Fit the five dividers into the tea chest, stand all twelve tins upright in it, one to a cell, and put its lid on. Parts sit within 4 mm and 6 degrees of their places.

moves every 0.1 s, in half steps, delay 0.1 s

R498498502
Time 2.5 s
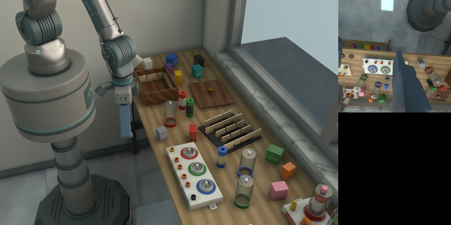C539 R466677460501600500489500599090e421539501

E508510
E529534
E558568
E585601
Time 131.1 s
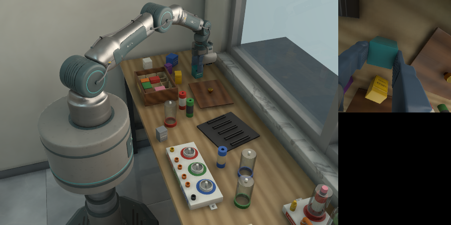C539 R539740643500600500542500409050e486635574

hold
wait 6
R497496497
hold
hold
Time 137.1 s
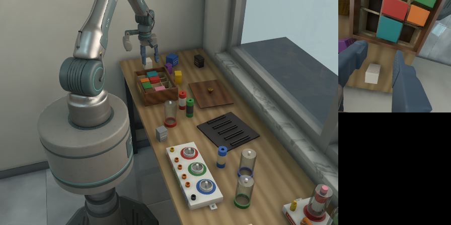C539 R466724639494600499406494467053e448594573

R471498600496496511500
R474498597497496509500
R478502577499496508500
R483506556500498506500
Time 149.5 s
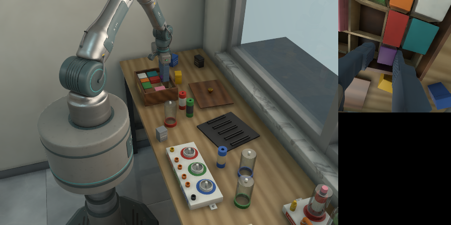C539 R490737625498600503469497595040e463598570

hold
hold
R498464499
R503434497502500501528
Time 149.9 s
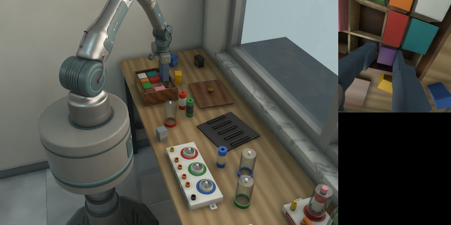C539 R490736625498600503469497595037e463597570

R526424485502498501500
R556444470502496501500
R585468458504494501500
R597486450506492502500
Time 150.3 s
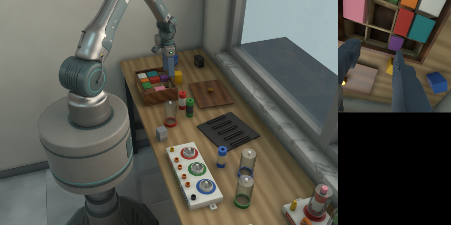C539 R497724621497600504467495594065e464591564

R602496444504492501500
R603498446504492501500
R604498447504492500500
R603498446504492500500
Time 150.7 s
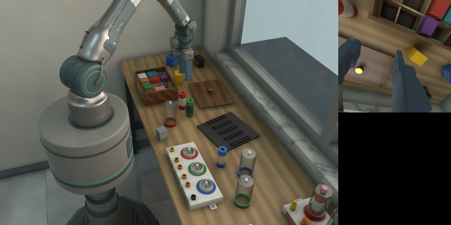C539 R518724611495600508462491592065e475592557

R601498445504492500500
R605496445504492502500
R603496446504494502500
R603498445504494500500
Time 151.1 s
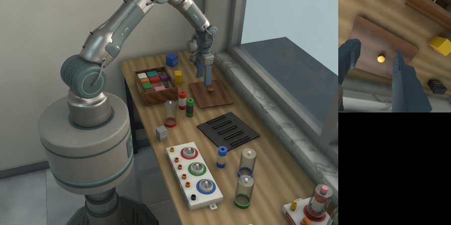C539 R539724600494599510457488589065e487595549

R602498445504492500500
R600498447504492500500
R586498456504494500500
R564496466504496500500
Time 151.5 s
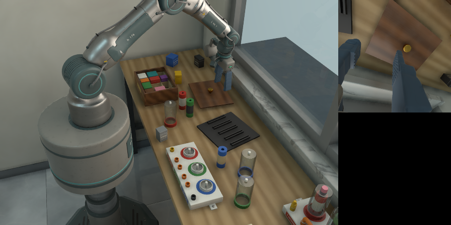C539 R562724589492599514452484586065e500604541

R534496480
hold
hold
hold
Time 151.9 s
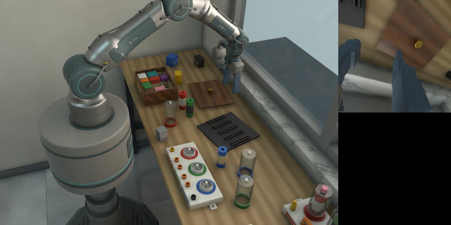C539 R567724586492599515451483586065e503607539

R498496499
hold
R500496500
hold
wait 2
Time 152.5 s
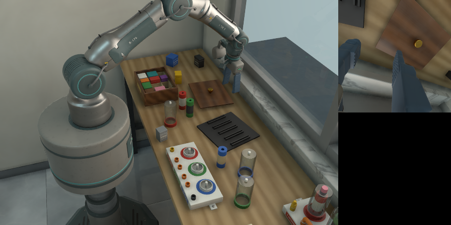C539 R567724587492599515451483586065e503607539

B500502500
B498509500
B496518500
B494529500
B492538501
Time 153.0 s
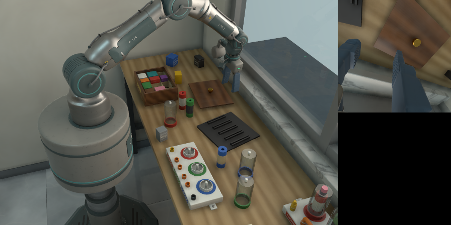C539 R566724589492599515451483586065e502607542

B490547501
B488555501
B487561500
B486566500
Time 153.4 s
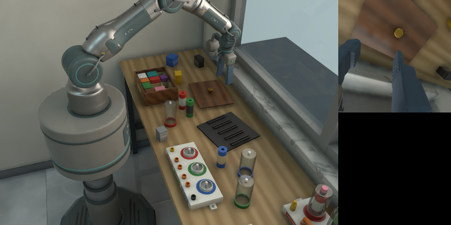C539 R560724607492599515451483586065e496607560

B485570501
B484573501
B484573501
B485572501
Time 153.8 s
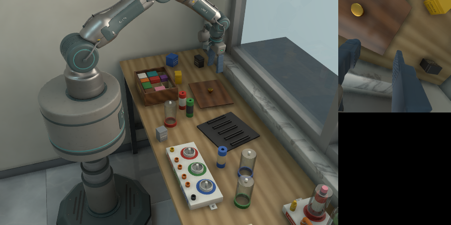C539 R550724638492599514451483586065e485607594

B485569501
B486566501
B487560500
B489554500
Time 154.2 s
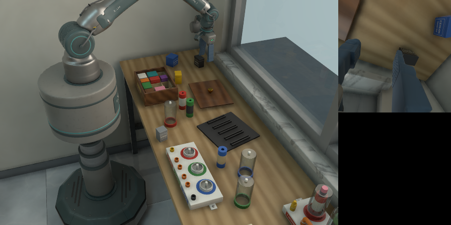C539 R541724665492599514451484585065e476606620

B490546500
B492538501
B494528501
B496518500
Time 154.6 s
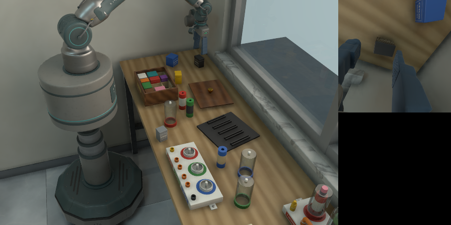C539 R536724681492599514451484585065e472606633

hold
hold
hold
hold
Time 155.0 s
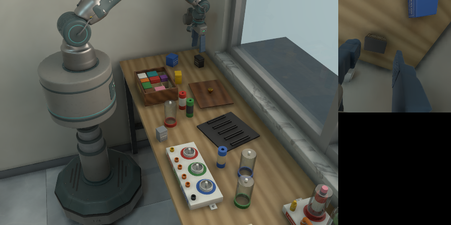C539 R535724685492599515451483585065e471606637

hold
hold
hold
hold
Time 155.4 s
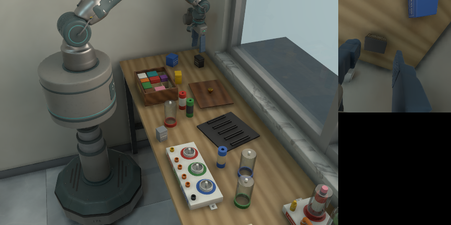C539 R534724686492599514451483585065e471607638

R504516493
R510536490
R513552489
R510552490
R505544491498500499500
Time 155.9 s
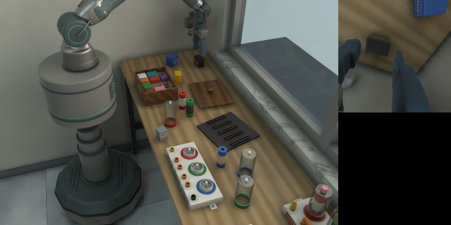C539 R536730684492599514451483585065e473611638

R502532492
R500516496
hold
hold
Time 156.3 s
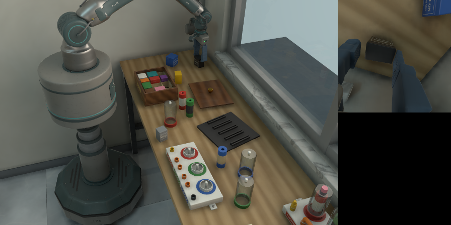C539 R538738683492599513451484586065e476616638

R497496498500500500460
R498496499500500500460
R498498499500500500460
R498498499500500500460
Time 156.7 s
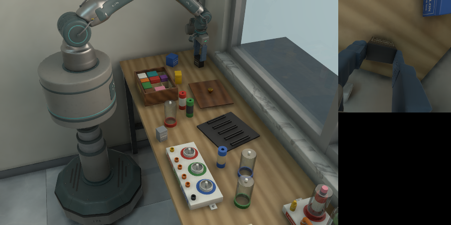C539 R538738683492599513451484586054e476617639

R497498498500500500490
R497498498502500501490
R497498498502500501490
R499498497
hold
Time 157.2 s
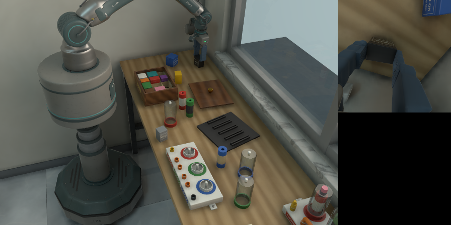C539 R537738683492599514451484586054e476617638

hold
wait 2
R498468496
R496438495
R490406485
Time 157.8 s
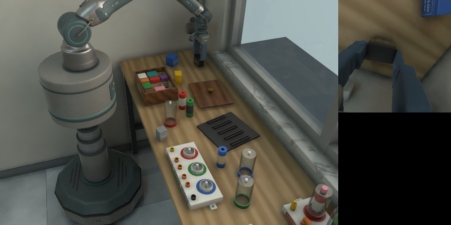C539 R538732683492599514451484586054e474613637

R481400473500502500500
R469404453500504500500
R458422435500504500500
R447446421499506502500
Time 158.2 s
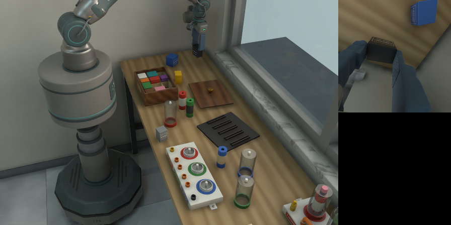C539 R532715675493599515453484587054e467596631

R442468414499508502500
R437484408499508502500
R438492406500506500500
R437496405499506502500
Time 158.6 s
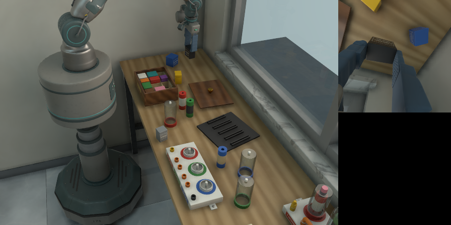C539 R522711660493599515457483589054e461586623

R438498406499508502500
R437498407499508502500
R438496407500508500500
R438496406500508500500
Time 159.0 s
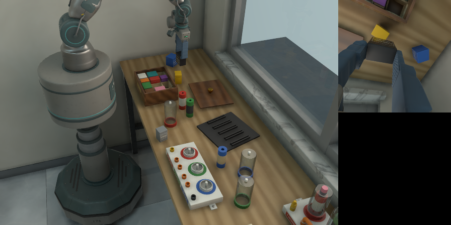C539 R508711639494599516462483591054e453575611

R439498406499508502500
R438500407499508502500
R441504412499506502500
R457518436498504499500
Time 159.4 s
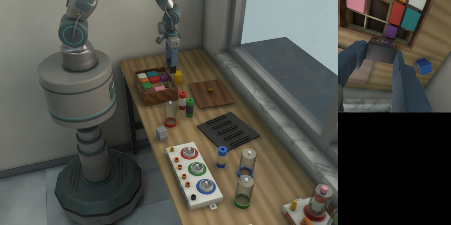C539 R496711620495598517467482593054e447569601

R476532464
R489528488497502501500
R497512497
R498500499500500500500
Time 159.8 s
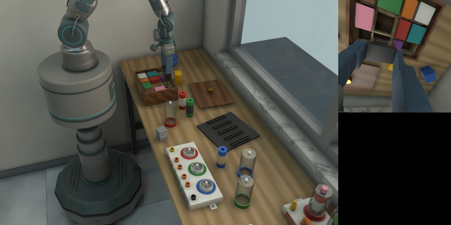C539 R493716615494599516469483593054e449571600

hold
hold
R498496499
R498512499498500499500
R498538499496502501500
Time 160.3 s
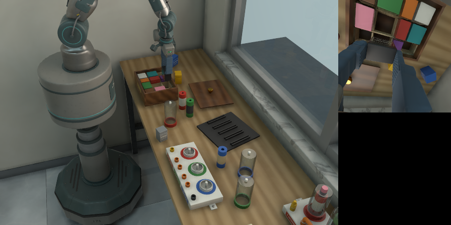C539 R493716615494599516468483593054e449571600

R500556500496502501500
R500554500
R498550499498500499500
R496548499
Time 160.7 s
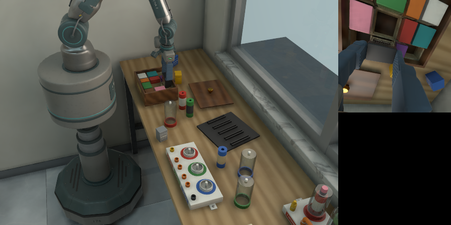C539 R493727615494599514469485594054e456576601

R498540499500500500510
R498518499501500498507
R498502499
hold
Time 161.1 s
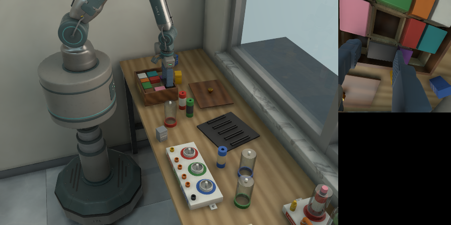C539 R493734615494599514469485594064e463582602

R499498502
R499498504
hold
hold
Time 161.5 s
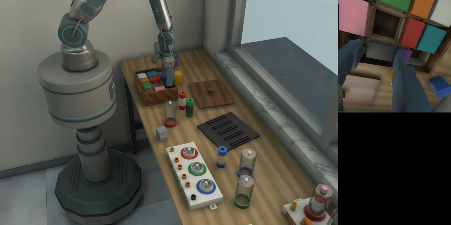C539 R493734616494599513469485594061e462581603

hold
R499466502
R501440509500502500496
R519442538500512500500
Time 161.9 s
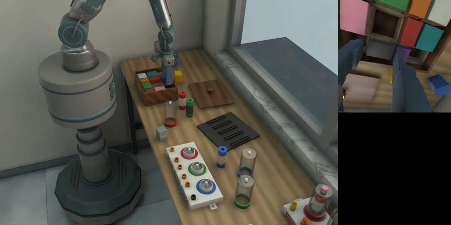C539 R493730616495599514469485594061e461580603

R541468570502522501500
R558488594502526501500
R557496596502526499500
R546502580502524498500
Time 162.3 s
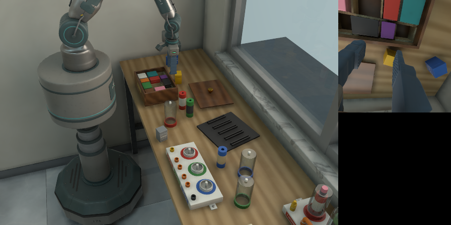C539 R502724630496599515483485597057e457578608

R534504558502518498500
R519502528502510498500
R505500508
hold
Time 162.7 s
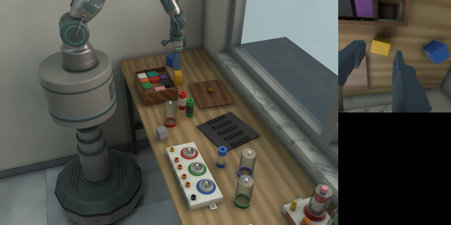C539 R508725641498599516494484599057e459581615

hold
hold
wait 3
R498500498
hold
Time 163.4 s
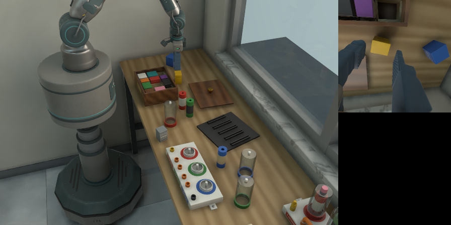C539 R508725640499599516494484598057e459581615

hold
hold
R506526498
R512554497
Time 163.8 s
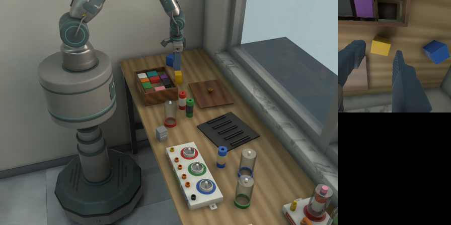C539 R508726640499599516494484598057e461582615

R510566495
R502550494
R496526496
hold
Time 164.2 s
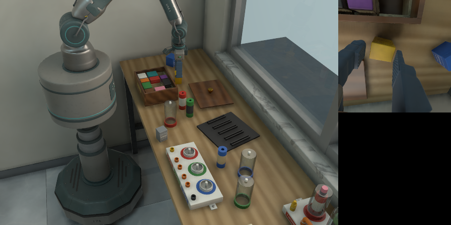C539 R510738639499599516494484598057e468590616

hold
R498498500502500500460
R498498500502500500460
R498498498500500500460
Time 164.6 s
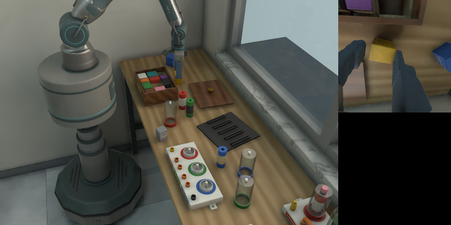C539 R510738640499599517494483598049e468590616

R498496498500500500460
R498496500500500500490
R500496500500500500490
R498498498500500498490
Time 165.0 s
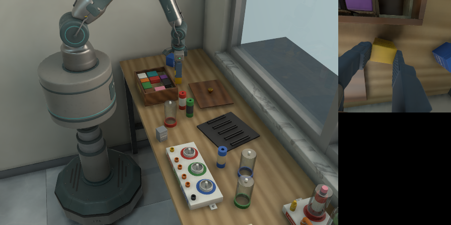C539 R510738640499599517494483598046e468590616

R498498498
R498498498500500500500
hold
hold
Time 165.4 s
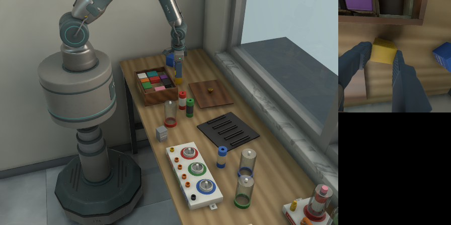C539 R510738639499599517494483598046e468590616

hold
R498464500
R498430500
R496400498
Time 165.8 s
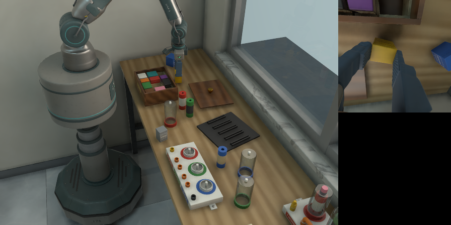C539 R510734640499599517494483598046e467589616

R486394497500496500500
R460402494500488500500
R428424491500478500500
R401456489500470500500
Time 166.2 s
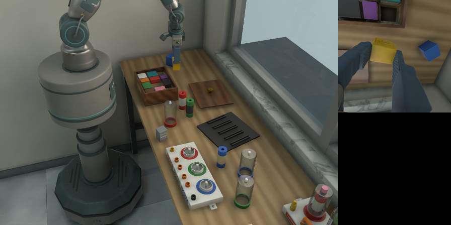C539 R503713639499599517486483598046e450573611

R392486489500468502500
R416518490502474502500
R450536493501484502500
R478530496
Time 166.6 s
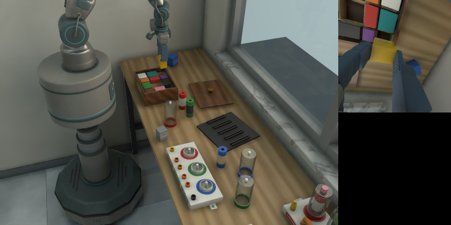C539 R486715637495598517469483593046e444569611

hold
hold
hold
hold
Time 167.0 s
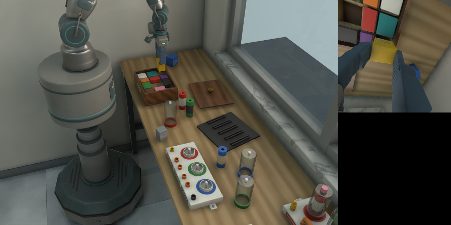C539 R485716637495598516469483593046e445570611

R500522500
R500544500
R500554500502500501500
R500546500
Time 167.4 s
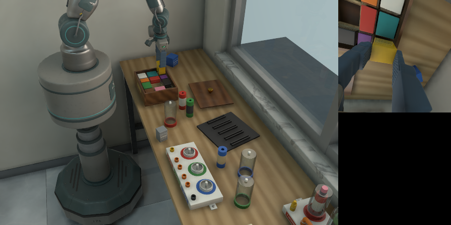C539 R486724637494598517469482593046e451574613

R498540499
R498536499500500500510
R498522499500500500507
R499508497
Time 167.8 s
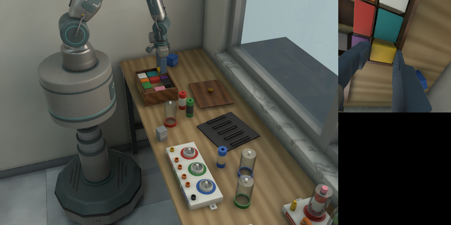C539 R486731637494598517469482593055e456578615

hold
hold
R497496501
hold
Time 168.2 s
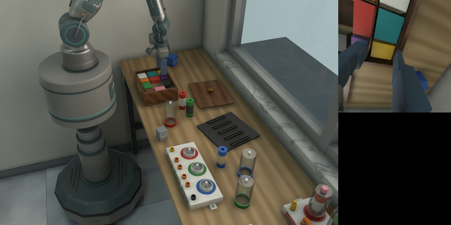C539 R486731637494598517469482593053e457579615

hold
R498498499
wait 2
R497466501
R497434501
